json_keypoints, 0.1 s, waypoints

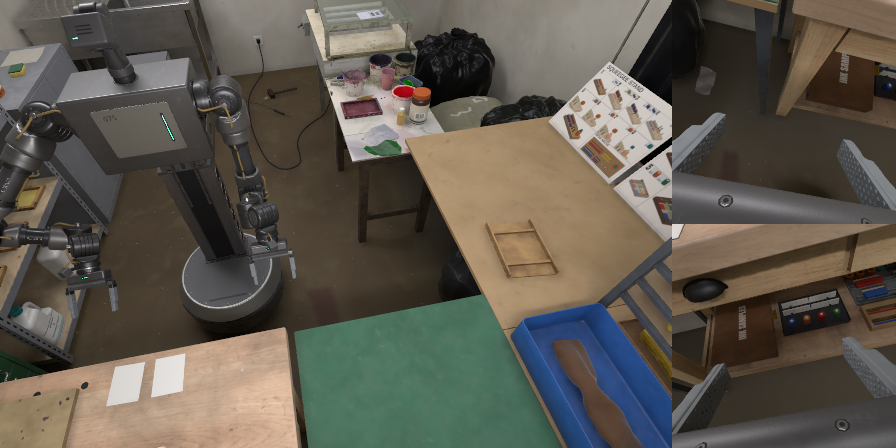R 487 -263 847, 78 -2 -62, -3 -100 0, 110. L 511 307 871, 57 -2 -82, -3 -100 0, 110. Base. Camera 1145 410 1864, -63 10 -77, 21 98 -4
{"right": {"points": [392.6, -259.9, 921.8, 488.4, -197.8, 846.9, 484.9, -327.8, 847.6]}, "left": {"points": [443.1, 309.9, 969.5, 508.9, 242.5, 870.8, 513.2, 372.3, 870.4]}, "base": [0.0, 0.0, 0.000]}

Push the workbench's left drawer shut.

{"done": true}
